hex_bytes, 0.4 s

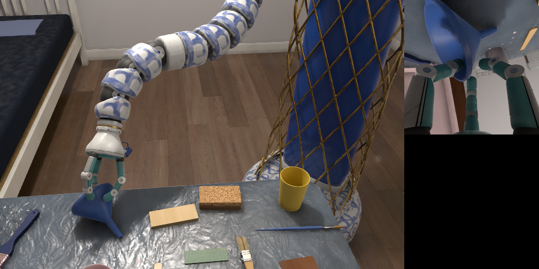R -251 635 602, -14 70 -70, 60 -51 -62, 28, tips 0 -22 146, 19 11 147, -20 11 147. Camera 732, 0 60 80, 100 0 0

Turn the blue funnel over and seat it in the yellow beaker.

7FD7FE802800800800E5A80083D8007B97E58018457DC801
